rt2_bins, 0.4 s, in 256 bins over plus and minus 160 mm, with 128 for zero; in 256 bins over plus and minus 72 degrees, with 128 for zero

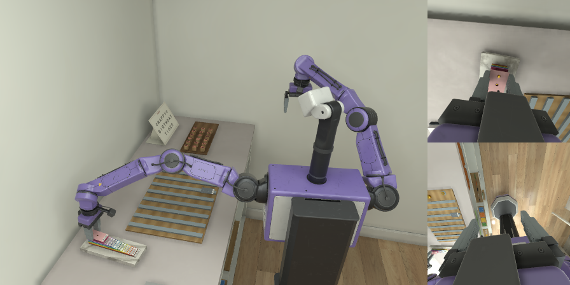R 489 30 1268, 0 0 -100, 0 -100 0, 94. L -9 845 920, 2 7 -100, 97 -23 0, 39. Base. Camera -972 280 1998, 84 7 -54, 9 -100 1

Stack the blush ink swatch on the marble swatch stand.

0 128 128 128 128 128 128 0 128 130 125 128 128 128 165 128 128 128
